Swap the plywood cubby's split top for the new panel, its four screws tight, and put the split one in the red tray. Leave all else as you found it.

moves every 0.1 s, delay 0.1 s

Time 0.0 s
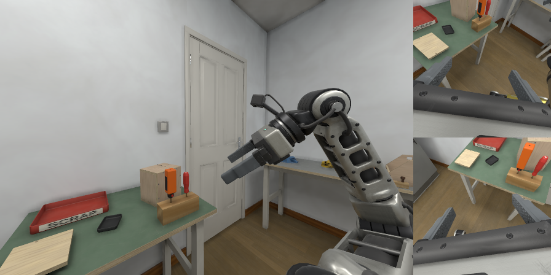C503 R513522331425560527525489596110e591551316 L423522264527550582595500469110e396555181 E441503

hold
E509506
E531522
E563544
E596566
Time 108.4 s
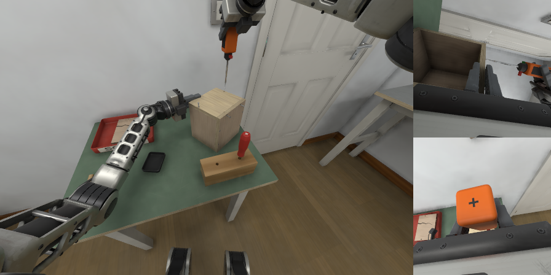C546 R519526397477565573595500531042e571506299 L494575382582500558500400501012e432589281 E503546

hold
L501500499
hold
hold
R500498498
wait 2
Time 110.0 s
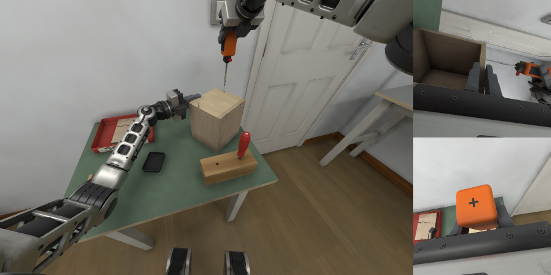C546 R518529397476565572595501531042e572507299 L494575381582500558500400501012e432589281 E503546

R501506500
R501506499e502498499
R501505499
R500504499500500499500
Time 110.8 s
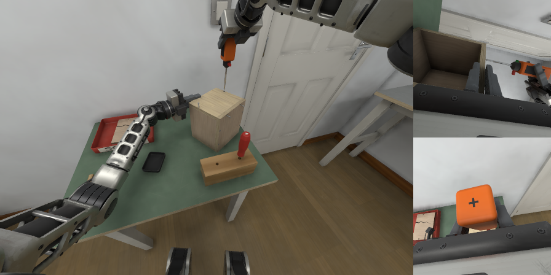C546 R518532397476564573595500531042e573507299 L494575382582500558500400500012e432589281 E503546

R501508500
hold
R500509500
R500511500497501499500
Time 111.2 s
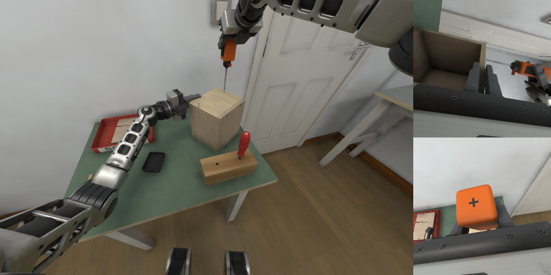C546 R518532397476564573595500531042e574508299 L494575382582500558500400500012e432589281 E503546

R500514500
R500516500497500499500
R501518499
R501519500496500499500
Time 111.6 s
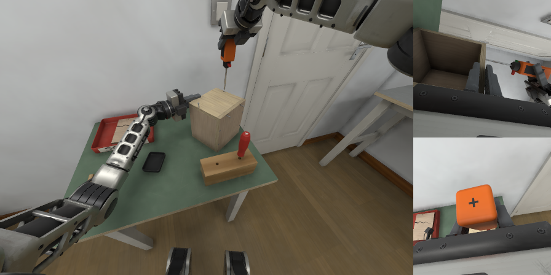C546 R518532397476564573595500531042e573508300 L494575382581500558500400500012e432589281 E503546

R501521500
R500522500
R501522500495501498500
R501523500
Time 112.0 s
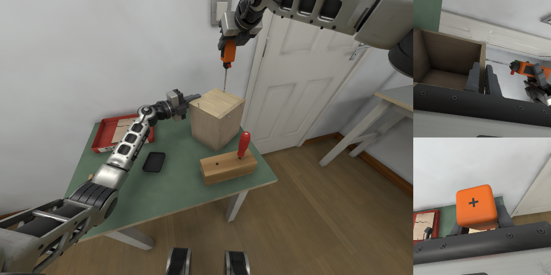C546 R518533397476564573595500532042e574508300 L494575382581500558500400500012e432589282 E503546

R501523500
R501523500
R501523500
R501523500
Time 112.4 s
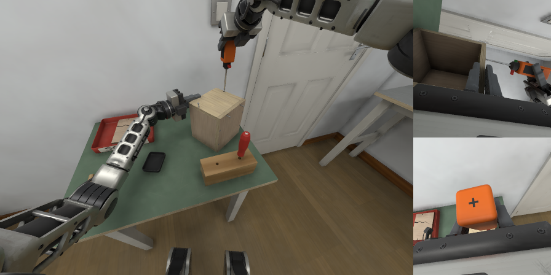C546 R518533397476564573595499531042e574508300 L494575382581500558500400500012e432589282 E503546

R501523500
R501523500
R501523500
R501523500
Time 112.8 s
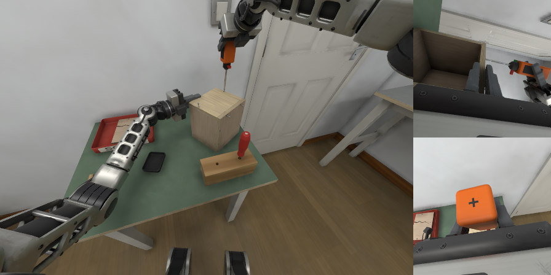C546 R518534397476564573595499531042e574508300 L494575382581500558500400500012e432589282 E503546

R501523500
R501523500
R501523500
R501523500
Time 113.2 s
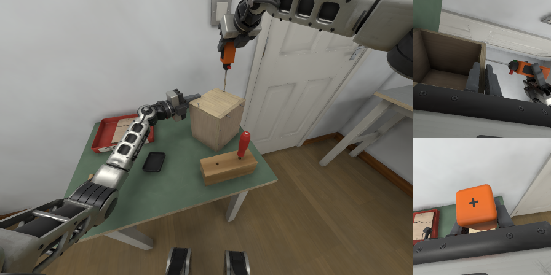C546 R518534397476564573595499532042e574508300 L494575382581500558500400500012e432589282 E503546

R502523500
R502523500
R501523500
R501523500
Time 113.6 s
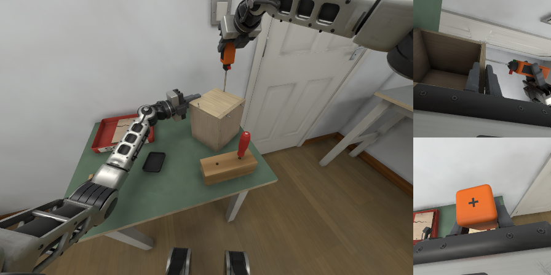C546 R518534397476564573595499532042e574509300 L494575382581500558500400500012e432589282 E503546

R501523500
R502523500
R502524500
hold
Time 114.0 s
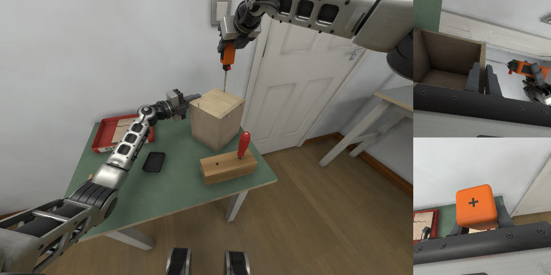C546 R518535397476564573595499532042e574509300 L494575382581500558500400500012e432589282 E503546

R501525500
R502526500
R502527500
R502528501
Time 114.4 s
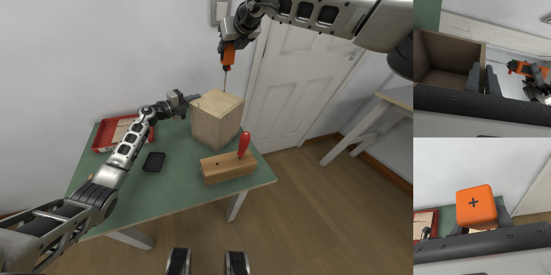C546 R518535397476564573595499532042e575509300 L494575382581500558500400500012e432589282 E503546

R502529501493501498500
R502530501
R502531500
R502532500
